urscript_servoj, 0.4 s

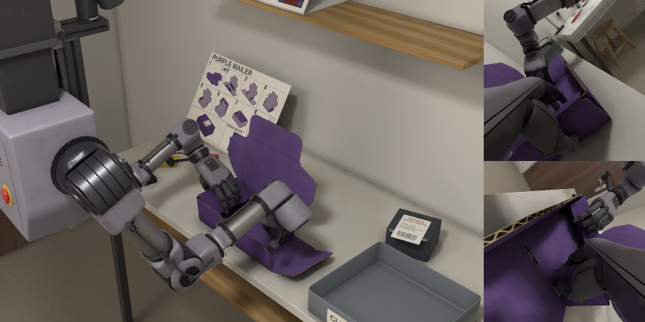R joints 24 -5 84 39 -85 -98, 591 -109 778, 45 12 -88, -9 99 9, 6, tips 16 44 123, 21 58 124, 5 73 122, -13 70 122, -33 72 109. L joints 24 -6 91 39 -100 -76, 536 102 803, 15 -12 -98, -3 99 -13, 58, tips 15 -19 124, 25 -95 126, 5 -90 123, -14 -86 121, -36 -85 110. Torso joints 560. Base. Camera -386 -1232 1872, 52 69 -50, 79 -61 -2
servoj([0.4190, -0.0834, 1.4674, 0.6861, -1.4787, -1.7053]) # right
rq_move(239) # right
set_thumb([0.016, 0.044, 0.123]) # right
set_index([0.021, 0.058, 0.124]) # right
set_middle([0.005, 0.073, 0.122]) # right
set_ring([-0.013, 0.070, 0.122]) # right
set_little([-0.033, 0.072, 0.109]) # right
servoj([0.4130, -0.0990, 1.5911, 0.6821, -1.7478, -1.3341]) # left
rq_move(101) # left
set_thumb([0.015, -0.019, 0.124]) # left
set_index([0.025, -0.095, 0.126]) # left
set_middle([0.005, -0.090, 0.123]) # left
set_ring([-0.014, -0.086, 0.121]) # left
set_little([-0.036, -0.085, 0.110]) # left
set_torso([0.560])
set_base([0.000, 0.000, 0.0000])

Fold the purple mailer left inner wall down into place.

servoj([0.4135, -0.0877, 1.4448, 0.6745, -1.4698, -1.7179]) # right
rq_move(255) # right
set_thumb([0.018, 0.060, 0.116]) # right
set_index([0.020, 0.040, 0.116]) # right
set_little([-0.033, 0.073, 0.109]) # right
servoj([0.5195, -0.0452, 1.3640, 0.7742, -1.8283, -1.2395]) # left
rq_move(143) # left
set_thumb([0.015, -0.023, 0.123]) # left
set_index([0.025, -0.090, 0.126]) # left
set_middle([0.005, -0.087, 0.125]) # left
set_ring([-0.014, -0.085, 0.121]) # left
set_little([-0.036, -0.086, 0.110]) # left
set_torso([0.558])
set_base([0.000, 0.000, 0.0001])
